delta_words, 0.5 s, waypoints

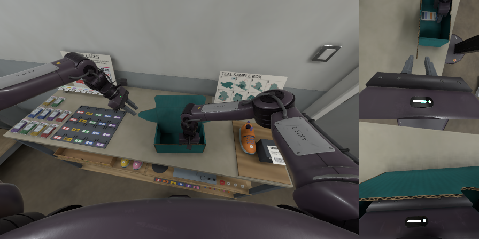R 53 684 309, 1 99 -14, -100 1 -1, 48. L -236 467 421, 49 87 0, 0 0 -100, 30. Base. Head 0 52. Camera 1551, 0 79 61, 100 0 0

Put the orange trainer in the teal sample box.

R right 0 tipaway 0 open 11 L away 1 tipaway 0 B500500500
